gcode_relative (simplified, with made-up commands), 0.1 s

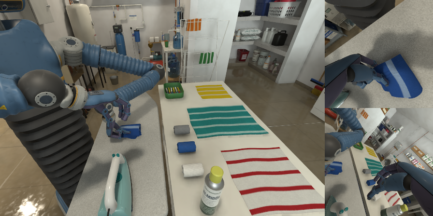R 601 100 1181, 2 24 -97, 9 97 24, 37, tips 15 16 144, 23 67 142, 6 68 142, -10 68 138. L 416 246 903, 35 60 -72, 35 62 70, 0, tips 17 -30 144, 22 -51 141, 7 -38 65, -9 -36 58. Camera 1014 -113 1514, -55 62 -55, 76 65 -3

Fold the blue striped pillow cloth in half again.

T1 G91 G1 X0.0 Y0.1 Z0.0
T2 G91 G1 X0.5 Y0.6 Z3.7 A-1.0 B0.7 C0.0 S0.0
